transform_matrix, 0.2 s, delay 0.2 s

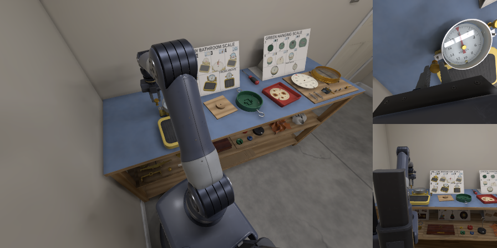R 597 -41 137, -1 -1 -100, -32 -95 1, 25. Base. Camera 6 115 675, 53 -31 -79, -51 -86 0
matrix: 0.947 -0.320 -0.009 0.597 -0.320 -0.947 -0.007 -0.041 -0.006 0.010 -1.000 0.137; gripper: 0.025
base: 0.000 0.000 0.000

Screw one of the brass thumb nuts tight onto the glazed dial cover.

matrix: 0.951 -0.309 -0.011 0.593 -0.309 -0.951 -0.009 -0.052 -0.007 0.012 -1.000 0.123; gripper: 0.019
